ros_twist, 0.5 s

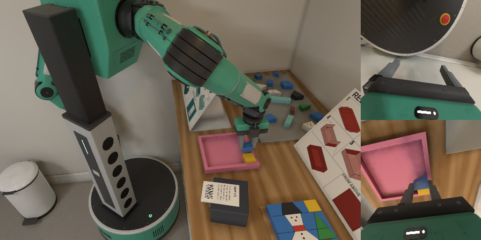R 99 -641 927, -1 0 -100, 62 -78 -1, 38. L 85 241 467, -1 0 -100, -64 76 0, 110. Base. Camera -564 -813 1593, 63 45 -63, 55 -83 -5

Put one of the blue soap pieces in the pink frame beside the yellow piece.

right_twist: {linear: {x: 0.000, y: -0.003, z: -0.042}, angular: {x: 0.00, y: 0.00, z: 0.00}}
right_gripper: {position: 0.032}
left_twist: {linear: {x: 0.000, y: 0.000, z: 0.000}, angular: {x: 0.00, y: 0.00, z: 0.00}}
left_gripper: {position: 0.110}
cmd_vel: {linear: {x: 0.000, y: 0.000}, angular: {z: 0.000}}
